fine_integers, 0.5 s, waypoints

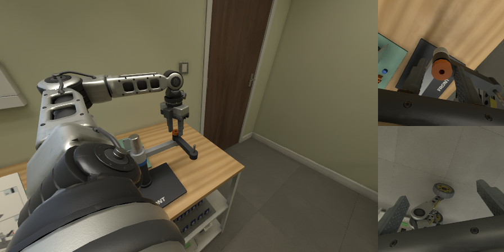R 100 -499 792, 0 0 -100, -87 -50 0, 110. L 307 482 1004, -1 0 -100, 33 -94 0, 45. Base. Head 55 30. Camera 92 74 1293, 50 71 -50, 82 -57 0
10050,-49945,79200,27190,-15682,0,11000,30730,48238,100447,-30964,-5208,95,4495,0,0,0,9600,5224

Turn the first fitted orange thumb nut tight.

10049,-49942,79203,27189,-15682,-1,11000,30794,48173,100407,-23361,-21052,40,4653,-2,0,0,9598,5224
